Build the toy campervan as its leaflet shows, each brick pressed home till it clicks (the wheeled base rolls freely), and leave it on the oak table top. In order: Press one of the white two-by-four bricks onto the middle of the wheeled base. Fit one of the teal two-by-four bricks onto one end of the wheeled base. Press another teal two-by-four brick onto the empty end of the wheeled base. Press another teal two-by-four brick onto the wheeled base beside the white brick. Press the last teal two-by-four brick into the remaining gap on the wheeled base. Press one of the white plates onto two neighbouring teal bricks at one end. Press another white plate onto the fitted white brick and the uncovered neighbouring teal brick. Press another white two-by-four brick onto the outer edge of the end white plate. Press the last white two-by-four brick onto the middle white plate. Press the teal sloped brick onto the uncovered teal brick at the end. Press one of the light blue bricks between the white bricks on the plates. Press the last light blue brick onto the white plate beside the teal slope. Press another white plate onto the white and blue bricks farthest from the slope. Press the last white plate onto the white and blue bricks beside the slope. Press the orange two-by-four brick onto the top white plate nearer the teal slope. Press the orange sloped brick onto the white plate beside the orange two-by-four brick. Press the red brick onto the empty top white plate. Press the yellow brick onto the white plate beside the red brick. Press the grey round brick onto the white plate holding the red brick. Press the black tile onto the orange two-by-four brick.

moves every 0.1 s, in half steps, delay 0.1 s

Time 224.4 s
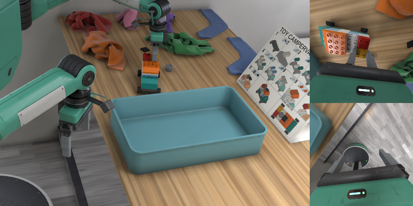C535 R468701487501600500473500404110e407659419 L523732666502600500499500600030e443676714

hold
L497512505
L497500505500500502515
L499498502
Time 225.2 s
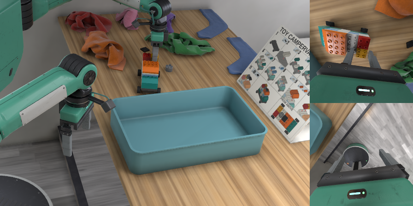C535 R468701487500600500473500404110e407659419 L523732666501600500498500600045e443676714

hold
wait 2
L498486499
L498476499
L500468502500496500500
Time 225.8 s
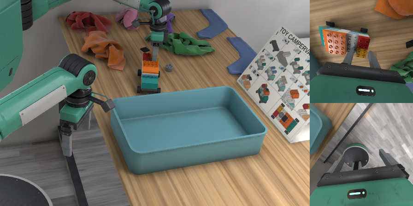C535 R469701487500600500473500404110e407659419 L523730666501600500498500600045e443676714

L508470508500492500503
L529480526500478500500
L548494544500464500500
L563512557500452502500
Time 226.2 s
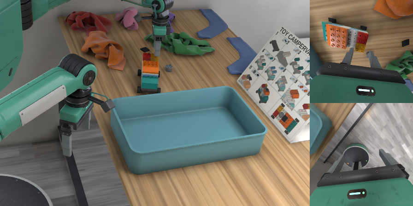C535 R468701487500600500473500404110e407659419 L527726670501600500487500599048e445675713

L566528562500448502500
L553550549500458500500
L532568531500472500500
L514572515e516510490
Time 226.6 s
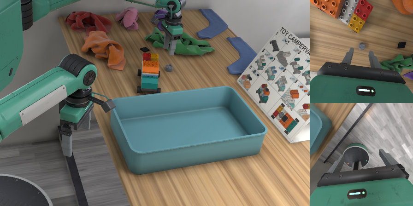C535 R469701487500600500473500404110e407659419 L538732681499600500459500591048e450676710

L503564503501496498500
L498542499
L498522499
L498506499500500500500
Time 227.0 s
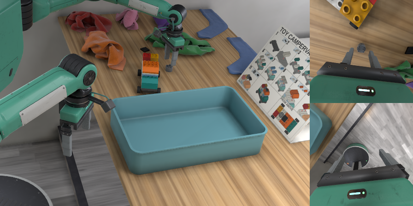C535 R469701487500600500473500404110e407659419 L540746683500600500453500589048e452679709

hold
hold
hold
L498504500
L496512499
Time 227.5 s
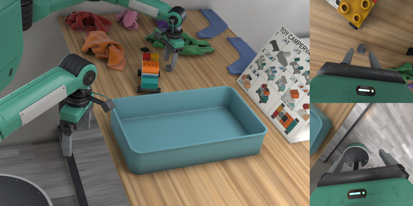C535 R469701487500600500473500404110e407659419 L540746683500600500453500588048e452679709

L496520499
L498522499
L498520499
L498516499
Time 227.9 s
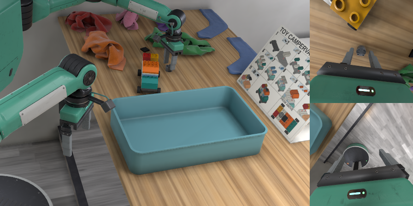C535 R469701487500600500473500404110e407659419 L540750683500600500453500589048e452680708

hold
hold
hold
L498498499500498500460
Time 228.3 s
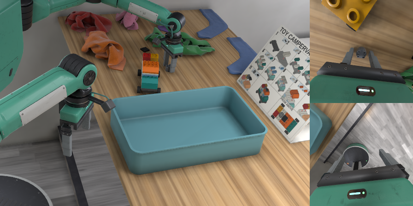C535 R469701487500600500473500404110e407659419 L540753683500600500454500589048e453680708

L498498499500498500460
L498498500500500500462
hold
hold
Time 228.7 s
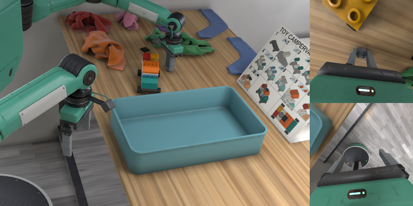C535 R469701487500600500473500404110e407659419 L540753683499600500453500588030e453681708

hold
L498490499
L498480499
L495454495500506500500
L492430492500514500500
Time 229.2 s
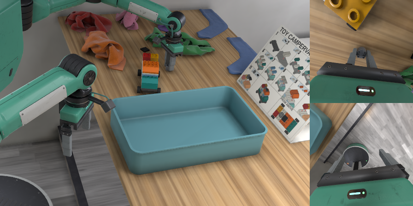C535 R469701487500600500473500404110e407659419 L540751683499600500453500588030e452680709

L486410485498530500500
L478406479499548504500
L473408472499562504500
L470420468499570506500
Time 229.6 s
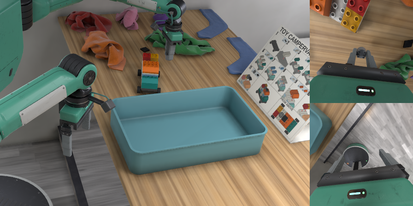C535 R468701487500600500473500404110e407659419 L538735680498600499472500596030e450677710

L469444466499574506500e505484495
L469472466501574506500e505490497
L469488466501574506500e503496497
L470496468501574506500e503500497
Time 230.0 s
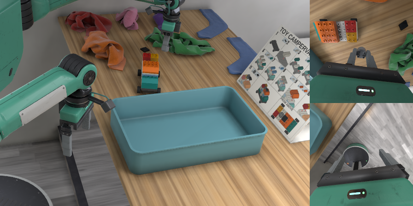C535 R469701487500600500473500404110e407658419 L531723673494600502531500595030e450674710

L470496468503574505500e505500497
L470496468503574505500e503498497
L470498468505574503500
L472498470505574503500
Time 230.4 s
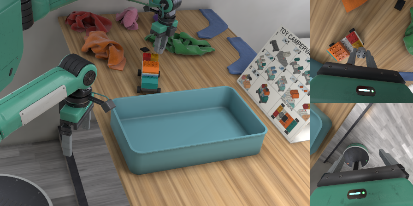C535 R469701487500600500473500404110e407658419 L525723666493599508575500566030e450674710

L472498470505574503500
L474498469505570503500
L477498475502558501500
L483500481502544501500
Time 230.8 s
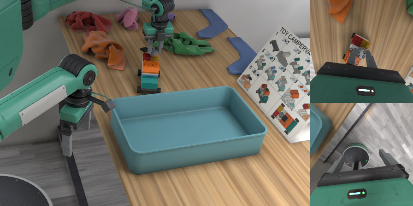C535 R469701487500600500473500404110e407659419 L520723660497599515598500520030e450674710

L489504488502528500500
L494508493
L496506499500504500500
hold
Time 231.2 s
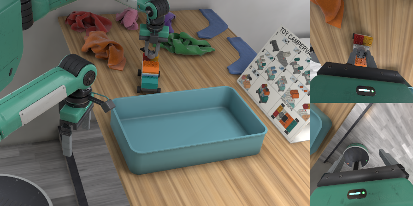C535 R469701487500600500473500404110e407659419 L519724658500599516600500503030e450674710

L498498499
hold
hold
hold
hold
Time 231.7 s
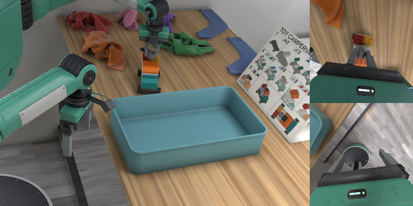C535 R469701487500600500473500404110e407659419 L519725658499599516600500502030e450675710

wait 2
L499498502
L499502504
L499504504
L498506500
L498508499
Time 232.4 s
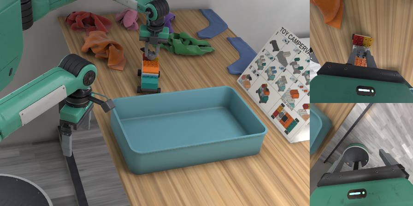C535 R469701487500600500473500404110e407659419 L519725659499599516600500502030e449675710

L497508497
L497504497498500499500
L497500497494500499500
L497498497487500499500
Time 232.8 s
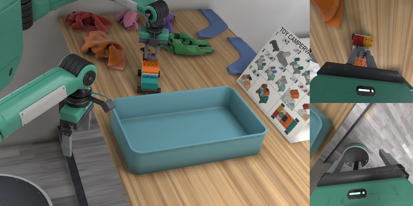C535 R469701487500600500473500404110e407659419 L519727658500599514600500502030e449675711

L499500496481498498500
L499504496481498498500
L497506497484500500500
L497504497
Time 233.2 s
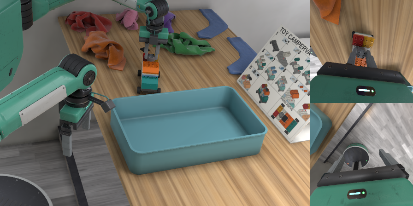C535 R468701487500600500473500404110e407659419 L519728658500600502600500503030e445676713

hold
hold
hold
hold
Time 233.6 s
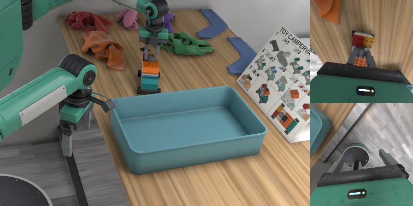C535 R469701487500600500473500404110e407659419 L519729657500600501600500502030e445676713

L500504498
L500510498
L498512499
L498508500
L496502499
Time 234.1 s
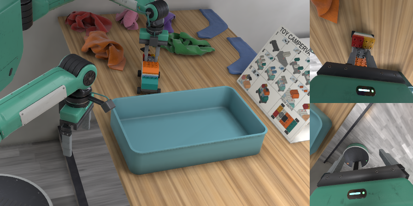C535 R469701487500600500473500404110e407659419 L519731657500600501600500502030e445676713

L494498499
L494498499
L494502499
L496508499
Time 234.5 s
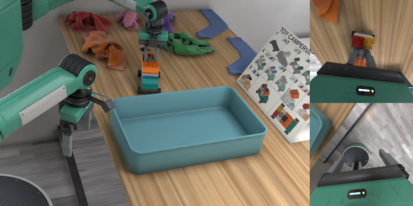C535 R469701487500600500473500404110e407659419 L519731657500600501600500502030e445676713

L498516499
L496522501
L496522501
L494522501
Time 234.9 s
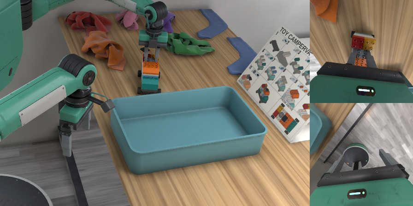C535 R468701487500600500473500404110e407658419 L519732657501600501600499502030e445677713

hold
hold
L495522503
hold
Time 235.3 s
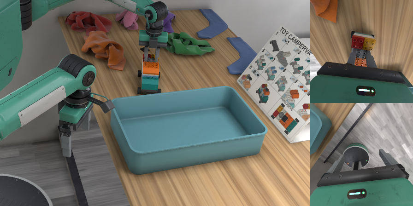C535 R468701487500600500473500404110e407659419 L519732657501600501600499502030e445677713

hold
hold
L494510501
L494500501500500502515
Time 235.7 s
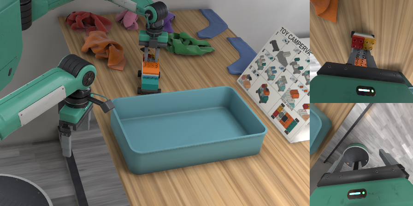C535 R468701487500600500473500404110e407659419 L519732657501600501600499502030e445677713

L494498501
hold
hold
hold
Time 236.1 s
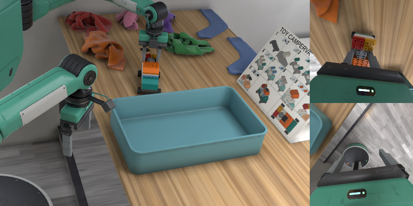C535 R469701487500600500473500404110e407659419 L519732657500600501600500503045e445677713

L498496500
hold
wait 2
L498488499
L498478499
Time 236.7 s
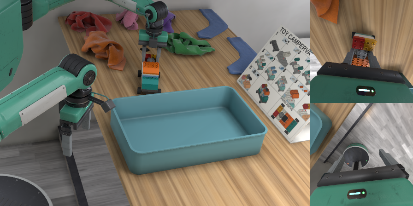C535 R469701487500600500473500404110e407658419 L519732657500600501600500502045e445677713

Re502500501 L499470502e502488500
L497468511500498500503
L495476532500490500500
L493490557500484500500
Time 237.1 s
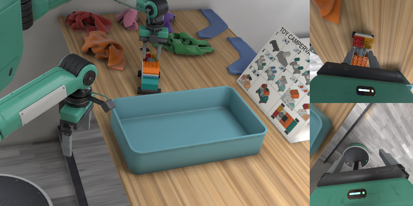C535 R469701487500600500473500404110e407658419 L519727658500600501600500503048e444675714

L492496584500476500500
L489498606500470500500
L489502614500468500500
L489508616500466500500
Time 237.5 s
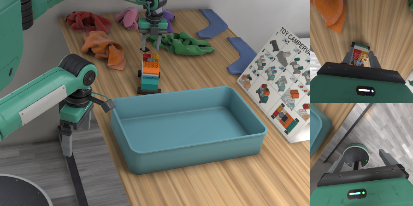C535 R469701487500600500473500404110e407658419 L517726678500600500597500522048e432675719

L489522616500466500500
L489538618500466500500
L489556616502468500500
L490566611502468500500
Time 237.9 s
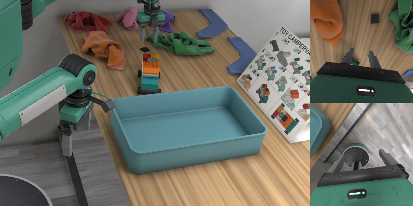C535 R469701487500600500473500404110e407658419 L515732703499600499589501545048e424676722

L489564597502472500500
L492554576500478498500
L493534547500486498500
L495516524
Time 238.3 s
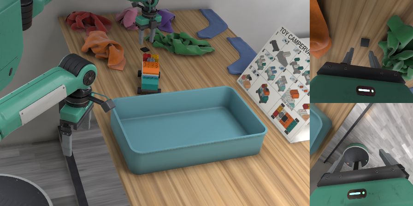C535 R469701487500600500473500404110e407658419 L513744720499600500580501560048e422676723

L498502507502498500500
hold
hold
hold
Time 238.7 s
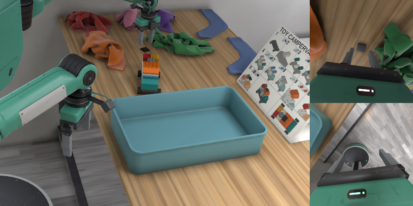C535 R469701487500600500473500404110e407658419 L513746724500600500578500562048e421676723

hold
L498506499
L498516499
L498526500
L498530500
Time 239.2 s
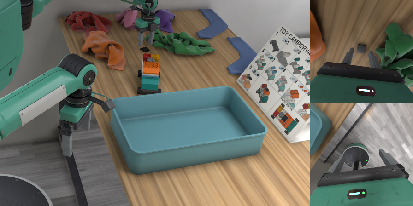C535 R469701487500600500473500404110e407658419 L513749724500600500578500562048e422676723

L496526499
L498518499
L498514499
L500512498
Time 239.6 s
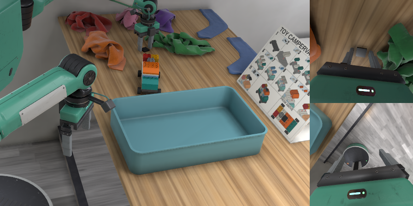C535 R469701487500600500473500404110e407658419 L513755724500600500578500562047e423676723

L497508497
hold
L498508499
hold
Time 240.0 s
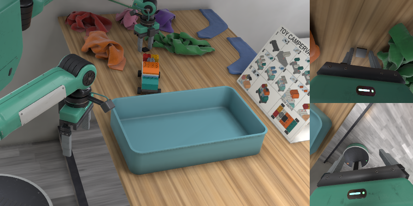C535 R468701487500600500473500404110e407658419 L513755724500600501578499562048e423676723

hold
L498500499
L498494499
L498492499
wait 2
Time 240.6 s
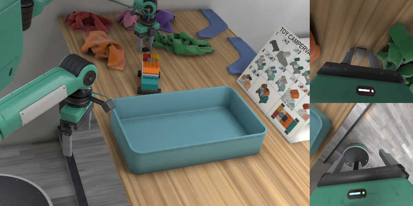C535 R469701488500600500473500404110e407658419 L513754724500600500578500562048e423676723

L497496497500500500460
L500496498500500500460
L500496498500500500460
L498496499500500498490
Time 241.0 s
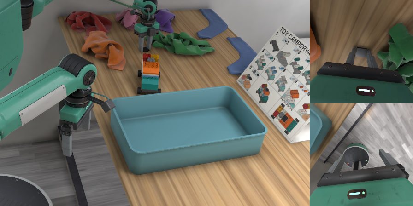C535 R469701487500600500473500404110e407658419 L513754724499600500578500562031e423676723

L498498499500500498490
L498498499500500500490
hold
hold
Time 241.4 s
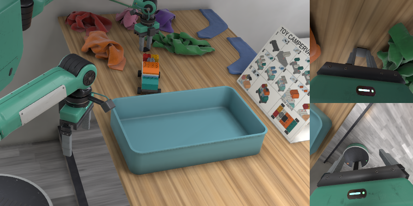C535 R468701487500600500473500404110e407658419 L513754724500600500578500562031e423676723

hold
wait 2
L498490499
L498478499
L500450490500502500500
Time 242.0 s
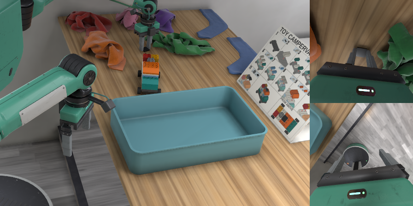C535 R469701487500600500473500404110e407658419 L513753724500600500578500562031e423676723

L500426475500506500500
L501408446502514500500
L503402417500520500500
L505410394500526500500
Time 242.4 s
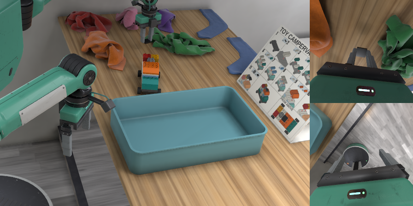C535 R468701487500600500473500404110e407658419 L514735713500600500584500555031e421675723

L508428381500530502500
L509456374500532502500
L508480372498530500500
Re503500503 L506494373498530500500e554498479
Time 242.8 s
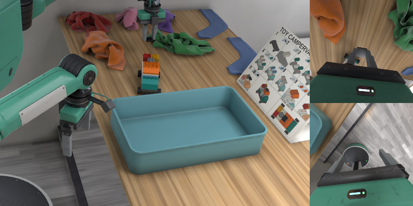C535 R469701487500600500473500404110e407658419 L516725688500600501593500536031e429676720

L507496375500532500500e562496475
L509494374500532500500e566494467
L507500377500530500500e570496465
L505498392500526500500e563496464
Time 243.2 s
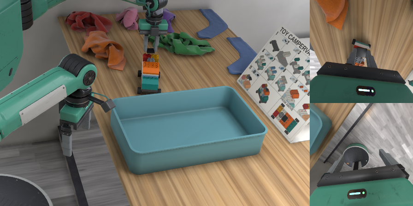C535 R469701487500600500473500404110e407658419 L518725662500600501599500514031e443675715

L504498413498520500500e552498469
L501498444498514500500
L499500471
L498500490
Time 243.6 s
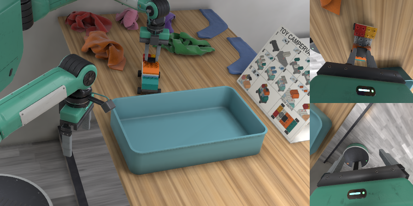C535 R469701487500600500473500404110e407658419 L519725649499600500600501503031e450675710

hold
hold
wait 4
L500504500500502498500
L502508501501502498500
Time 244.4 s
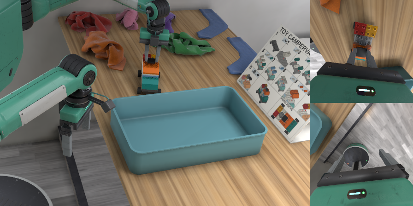C535 R469701487500600500473500404110e407658419 L519726649499600500600501503031e450675710

L500510500
L498506500
L496502499
L494500499
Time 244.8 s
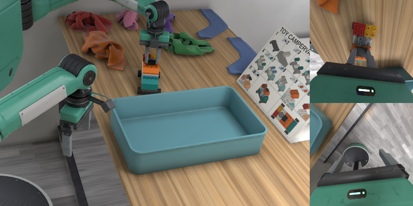C535 R469701487500600500473500404110e407658419 L520728649500600501600500502031e450675710

L494500499
L494502499
L496508499
L498514500
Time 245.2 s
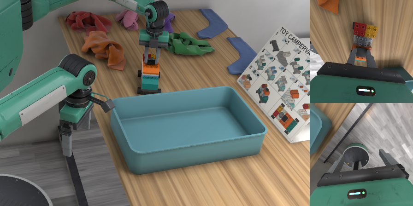C535 R468701487500600500473500404110e407658419 L519728649501600501600499502031e450675710

L500516500
hold
hold
hold
